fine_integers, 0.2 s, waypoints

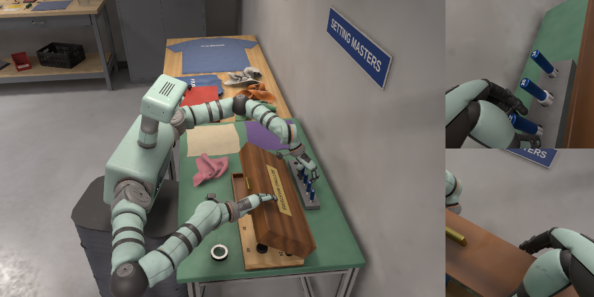R 515 -144 1012, 44 55 -72, 76 20 62, 81, tips 13 -11 103, 17 88 105, 3 90 105. L 675 128 903, 0 0 -100, -93 37 0, 29, tips 12 -19 105, 18 -60 105, 4 -60 105. Base. Camera 539 -955 1847, -14 79 -60, 99 16 -2
51505,-14447,101174,15663,23779,11559,8060,1278,-1051,10325,1744,8782,10466,339,8964,10528,67518,12780,90257,17678,-25962,2,2862,1239,-1874,10478,1792,-6001,10520,361,-5991,10508,0,0,0

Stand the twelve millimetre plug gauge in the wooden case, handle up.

51630,-14450,101171,15641,23779,11538,8060,1129,-685,10416,1746,8933,10400,337,8960,10529,67552,12840,90293,17641,-25969,-26,1772,1239,-2465,10478,1792,-5508,10520,361,-5497,10508,-3,1,1
